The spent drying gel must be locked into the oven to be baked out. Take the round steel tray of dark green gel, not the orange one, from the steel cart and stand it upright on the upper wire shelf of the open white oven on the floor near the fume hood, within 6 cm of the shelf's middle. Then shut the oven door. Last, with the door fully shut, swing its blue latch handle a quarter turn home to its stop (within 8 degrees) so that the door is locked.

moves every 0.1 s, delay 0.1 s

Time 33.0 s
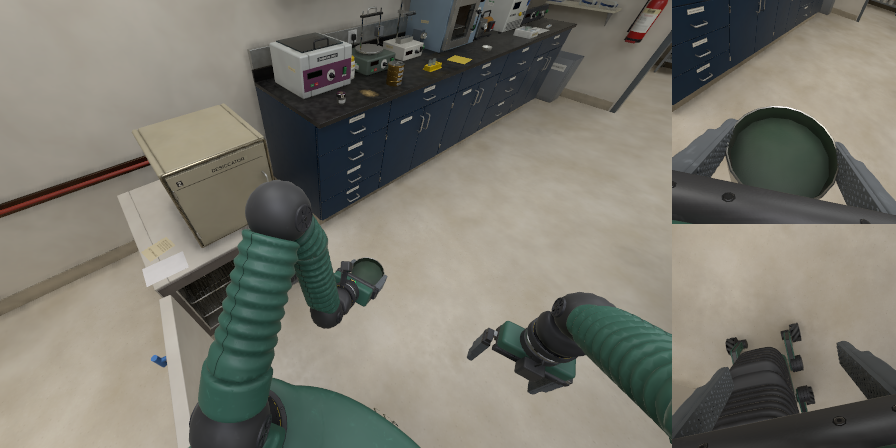C548 R588661289500600500585500447110e557548233 L526683365546552572585500447095e479571319 E532548

B534492553
B538492558
B543491564
B546491569
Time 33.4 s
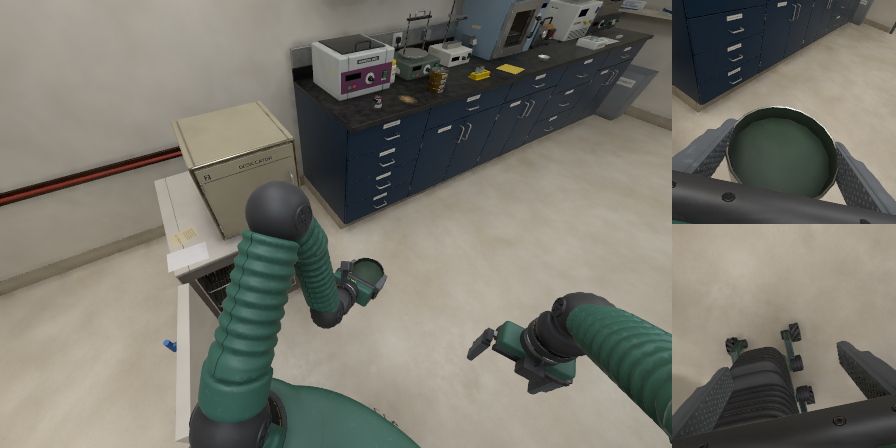C548 R587661289500600500585500447110e558548236 L526683365546552572585500447095e478571320 E532548

B548490573
B550490576
B552490578
B554490580
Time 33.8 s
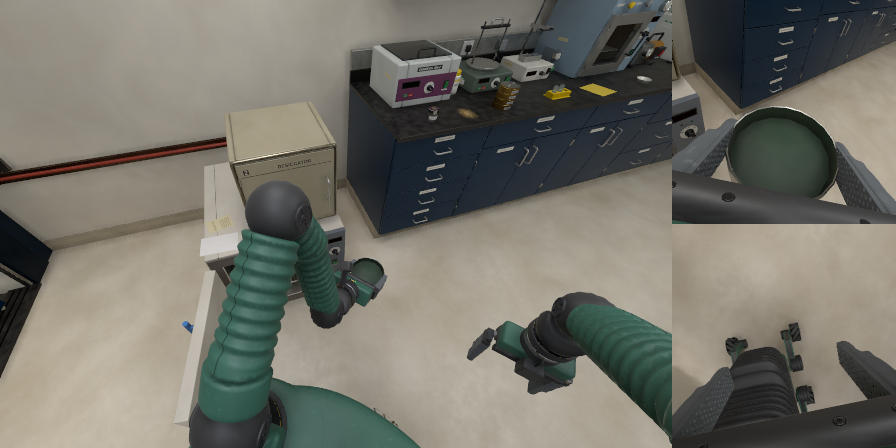C548 R587662289500600500585500447110e558548237 L525683365545552572585500447095e478571320 E532548

B554489581
B554489582
B554490581
B553490579
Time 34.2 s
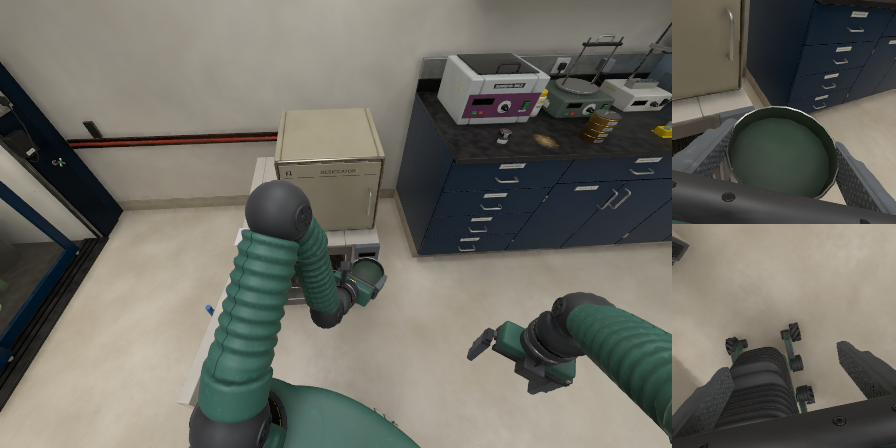C548 R587662289500600500585500447110e558548237 L525683365546552572585500447095e477571320 E532548

B551490577
B549491574
B546491570
B543491566
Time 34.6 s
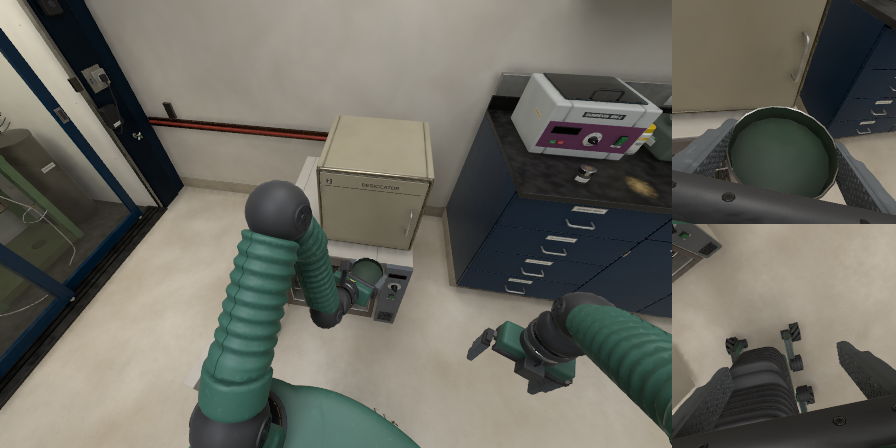C548 R587662289500600500585500447110e555548233 L525683365546552572585500447095e478571319 E532548

B540491561
B536492554
B532493548
B527494541
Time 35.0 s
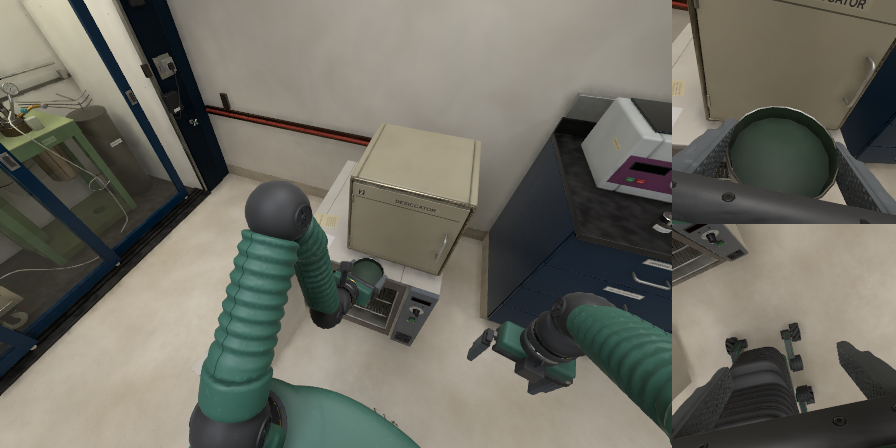C548 R587662288500600500585500447110e556548232 L525683365546552572585500447095e478571318 E532548

B522495534
B517496527
B513497519
B507498510
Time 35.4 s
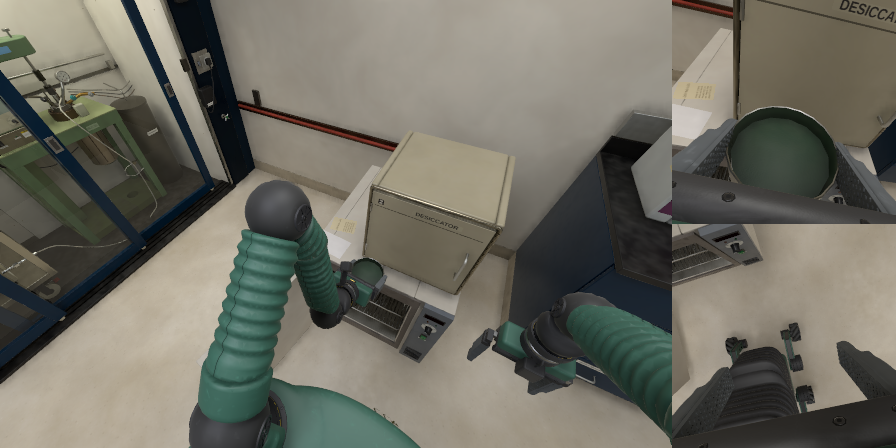C548 R587662288500600500585500447110e556548232 L525683365546552572585500447095e478571318 E532548

hold
hold
hold
R499500499 L499500499
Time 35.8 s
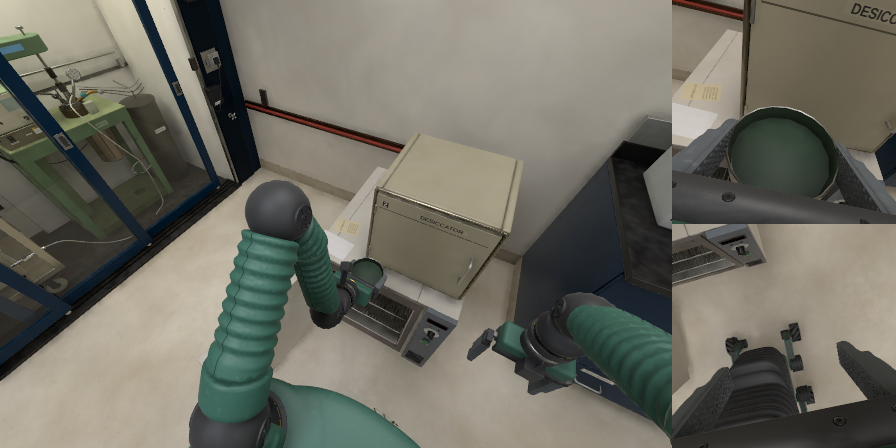C548 R587661289500600500585500447110e556548232 L525683365546552572585500447095e479571318 E532548

R500504500e501505502 L500503500e500505500
R500508500e501510501 L500507500e500508499
R500510499e500514501 L500510499e500512499
R500513499e500516501 L500513498e500515500
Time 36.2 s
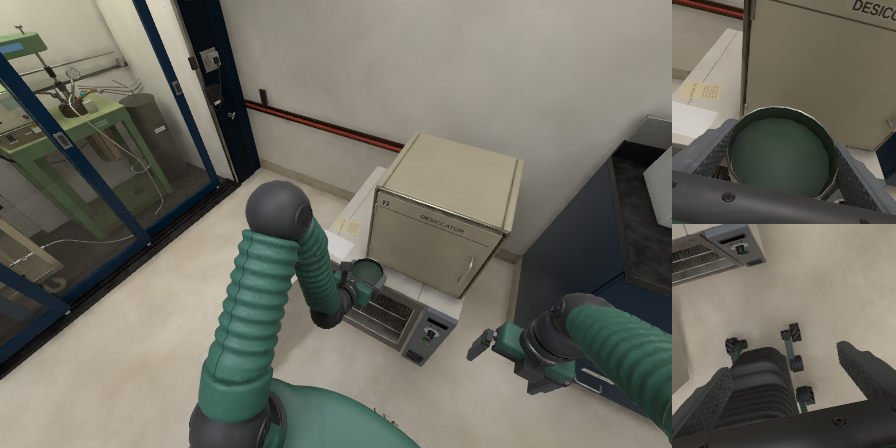C548 R587662289500600500585500447110e557549233 L526683365546552572585500447095e479572319 E532548

R500517499e501519501 L500516499e500519500
R500521499e501521502 L500520499e500522501
R500524499e501522503 L500523499e501525503
R499524499e502522503 L499523499e501525503
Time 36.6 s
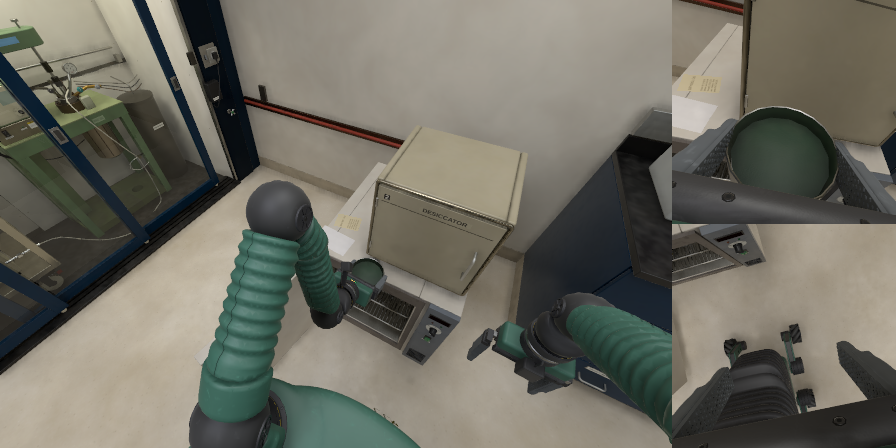C548 R587662289500600500585500447110e557548233 L526683365546552572585500447095e479571319 E532548

R500522499e501522502 L499522499e501524502
R500520499e500522501 L500520499e500522500
R499520499e500522501 L500520499e500522500
R499520499e501522501 L500520499e500522500
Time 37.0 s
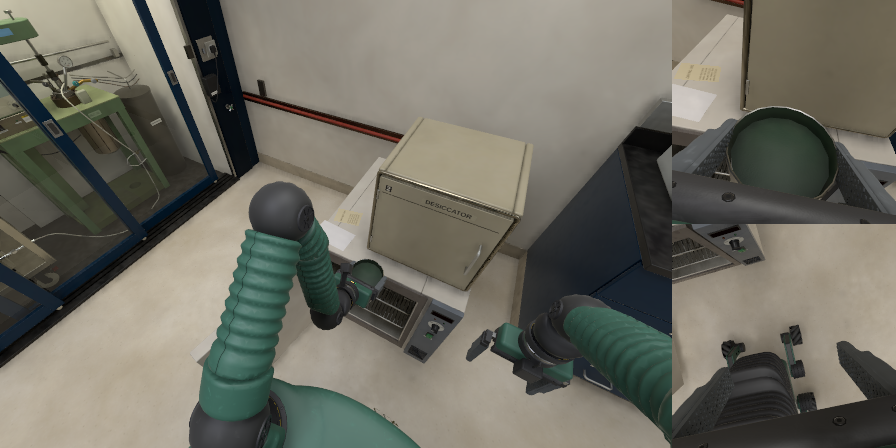C548 R587663289500600500585500447110e557549234 L526685365546552572585500447095e479574320 E532548

R500519499e500522500 L499518499e500520499
R500519498e500522501 L500518499e500520499
R500520498e501522501 L500520499e500522500
R500520499e501522501 L500520499e500521500
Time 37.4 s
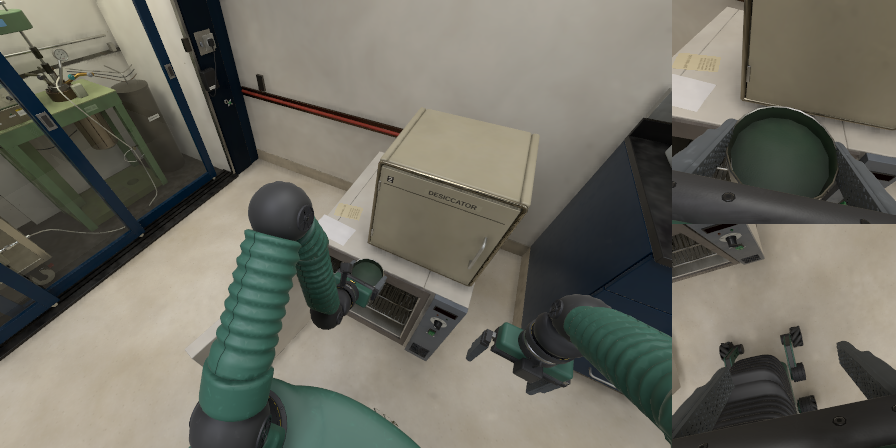C548 R587663289500600500585500447110e557548233 L526684365546552572585500447095e479572320 E532548

R500520499e501522502 L499520499e500521500
R499519499e500521501 L499519499e500521500
R499519499e500521501 L500518499e500520500
R500519499e501521501 L500517499e500519499
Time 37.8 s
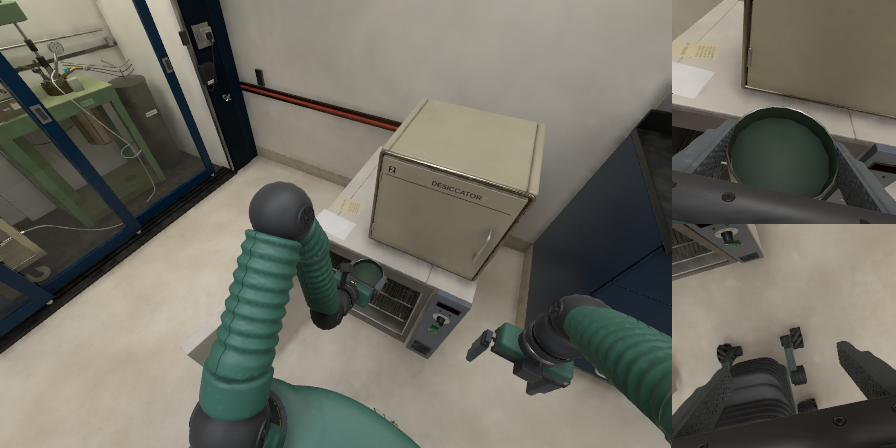C548 R587663289500600500585500447110e557548233 L526685365546552572585500447095e480573320 E532548

R500520499e501521502 L500519499e500521500
R500520499e501521501 L500520499e500522501
R500519499e500521501 L500519499e500521500
R500518499e500521500 L499517499e499519499
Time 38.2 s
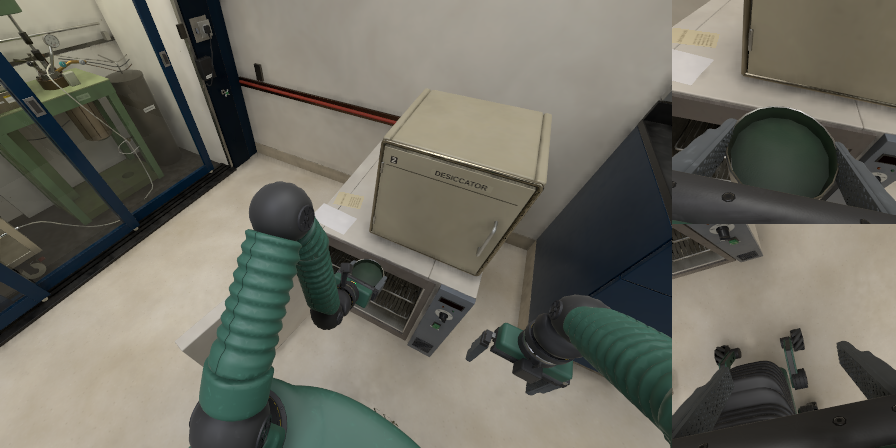C548 R587663289500600500585500447110e557548234 L526685365546552572585500447095e480573320 E532548

R499519499e501521501 L499518499e500521500
R500519499e501521501 L500519499e500521500
R500520499e500522502 L500520499e500522500
R500520499e500522501 L500520499e500521500
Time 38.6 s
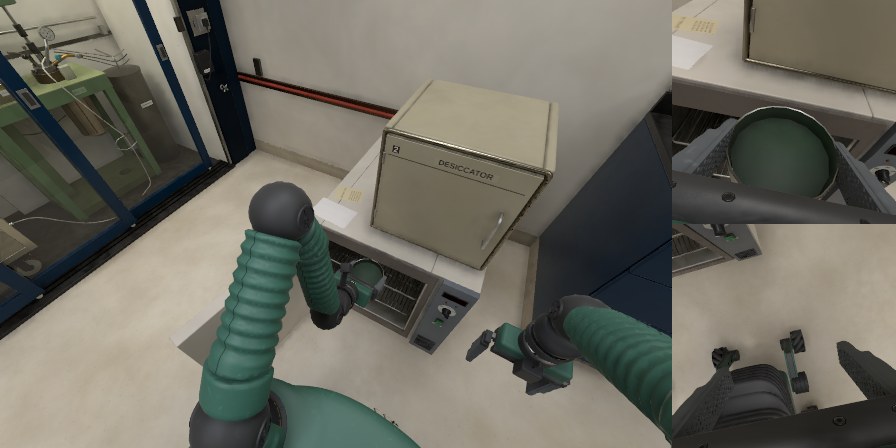C548 R587663289500600500585500447110e557548234 L526685365546552572585500447095e480573320 E532548

R499520499e501522501 L500519499e500521500
R500520499e501521501 L500519499e500521500
R500519499e500521501 L500518499e500520499
R500519499e500521501 L499519499e500521500
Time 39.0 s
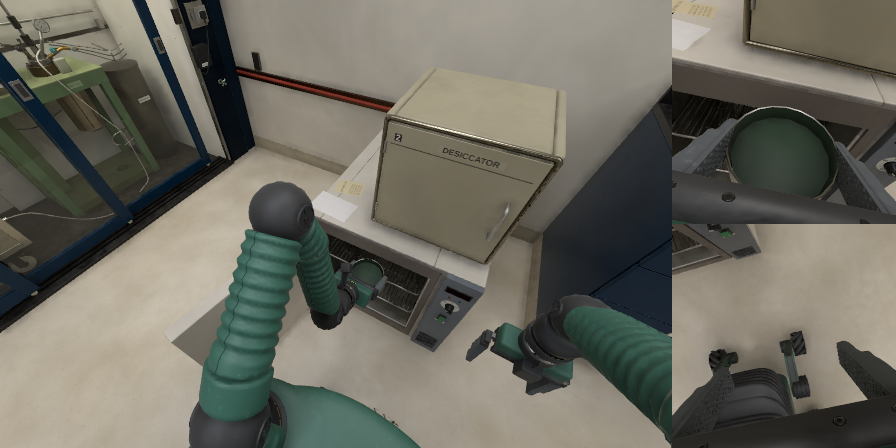C548 R587663289500600500585500447110e557548234 L526685365546552572585500447095e480573320 E532548

R500519499e501521501 L499519499e500521500
R500519500e501521501 L500519499e500521500
R499519500e500521501 L500518499e500520499
R499519499e500521501 L500518499e500520499
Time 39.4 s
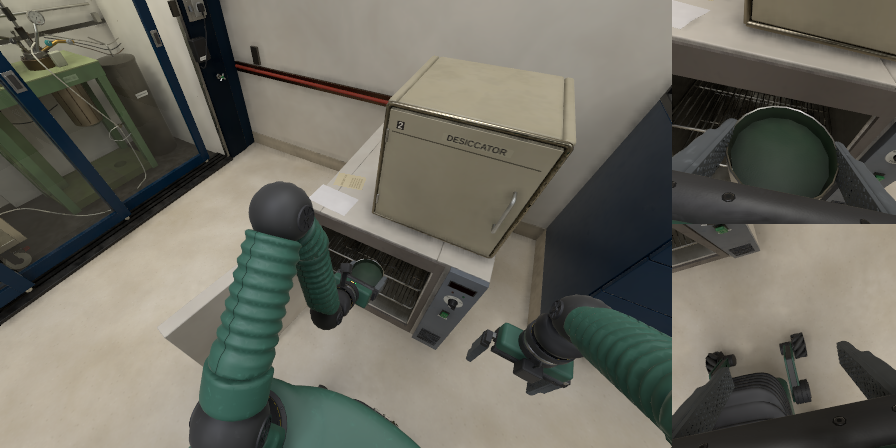C548 R588663289500600500585500447110e557548234 L526685365546552572585500447095e480573320 E532548

R500519499e501521501 L500518499e500520500
R500517499e500521500 L500517500e499519499
R500514499e499520498 L500514500e498516496
R500510499e499516498 L499509499e498511496
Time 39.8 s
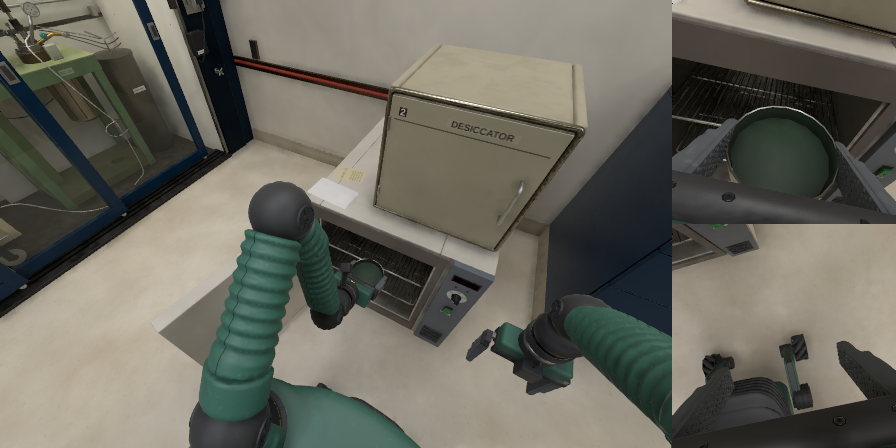C548 R587663289500600500585500447110e557548233 L526684365546552572585500447095e479572320 E532548

R500506499e500510500 L499505499e499507498
hold
hold
R500500499 L500499499
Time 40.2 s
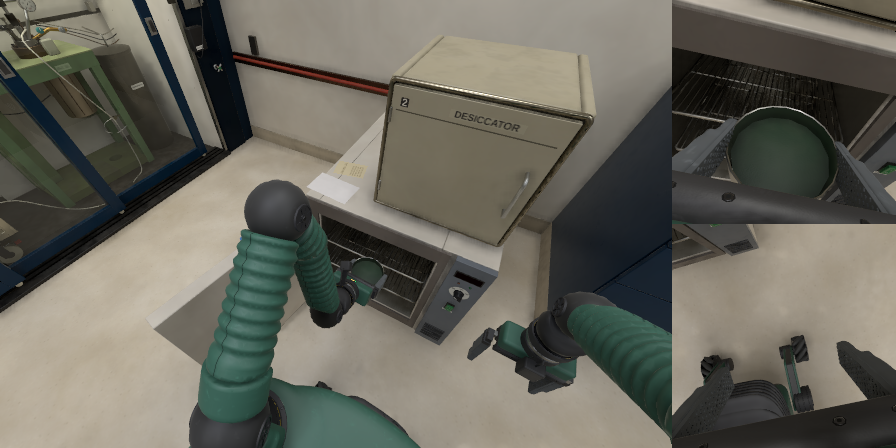C548 R587661289500600500585500447110e556548233 L526682365546552572585500447095e479570318 E532548

hold
hold
L498507505500499500500
L496518512500498500500
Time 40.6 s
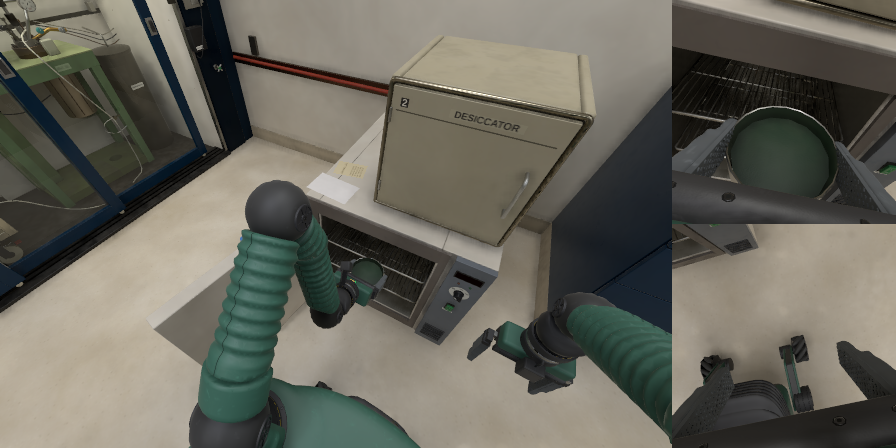C548 R587661289500600500585500447110e556548233 L526683365546552572585500447095e479571319 E532548

L493529520500496500500
L492537526501495500500
L497537533501495500500
L503534539500496500500
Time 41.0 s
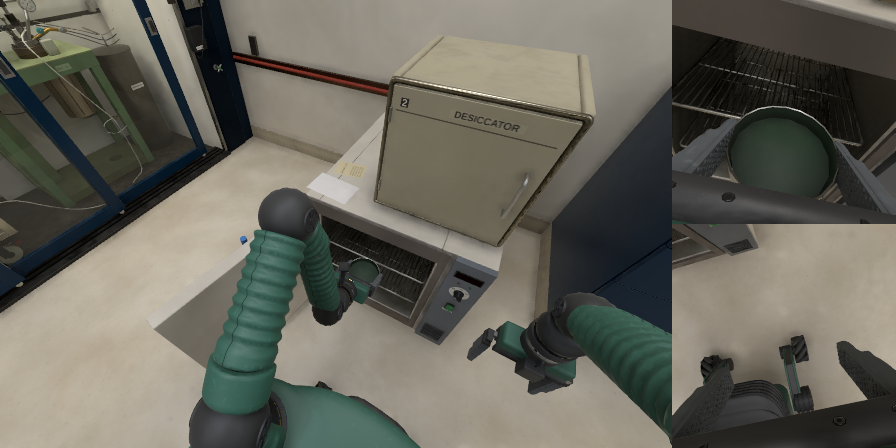C548 R587661289500600500585500447110e556548233 L524695373542551575587500451095e481583327 E532548

L510526541
L514520542500499500500
L518515543
L521513543
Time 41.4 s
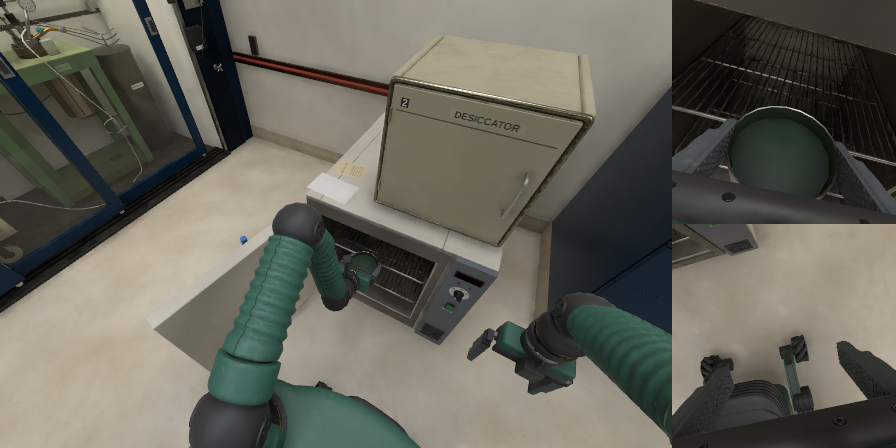C548 R587661289500600500585500447110e556548233 L527707391539551576589500455095e483596333 E532548

L522511543
L522510543
L523510543
L522509542
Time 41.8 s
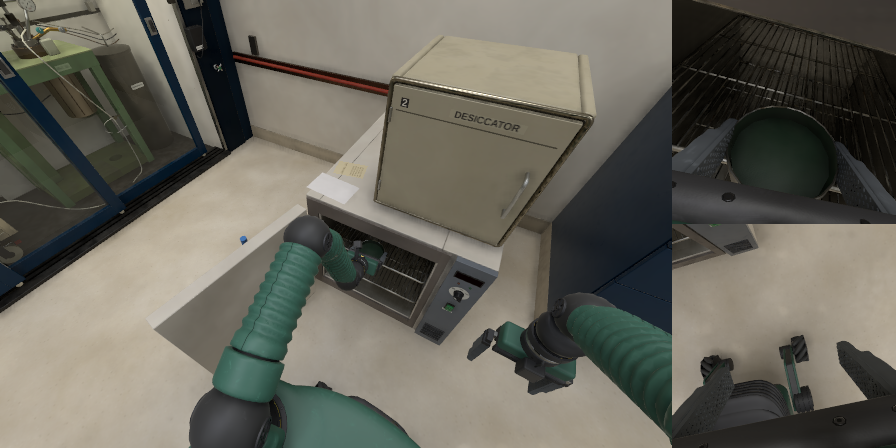C548 R587661289500600500585500447110e556548233 L536714409539551576589500455095e486607335 E532548

L519507536
L516504530
L513503526
L512502524
